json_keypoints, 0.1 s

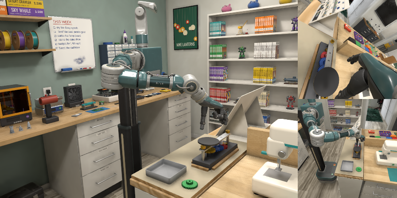R 566 -178 200, 13 -4 -99, 49 87 3, 96, tips 15 -12 123, 23 106 124, 6 106 125, -10 40 67, -21 39 60. Base. Camera 990 -1192 550, -59 78 -20, 80 60 -5
{"arm": {"points": [550.5, -173.6, 318.9, 537.6, -228.4, 198.1, 594.9, -127.6, 202.0], "thumb": [15.1, -12.3, 123.0], "index": [23.2, 105.5, 124.3], "middle": [5.9, 106.3, 125.3], "ring": [-10.2, 39.7, 66.5], "little": [-21.4, 39.0, 59.8]}, "base": [0.0, 0.0, 0.000]}

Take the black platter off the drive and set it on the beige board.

{"arm": {"points": [546.2, -181.8, 312.1, 518.4, -232.5, 192.0, 579.6, -134.0, 192.2], "thumb": [14.9, -12.0, 123.1], "middle": [5.4, 106.3, 125.3], "ring": [-10.0, 39.9, 67.0], "little": [-20.8, 38.6, 59.4]}, "base": [-0.1, -0.2, 0.000]}
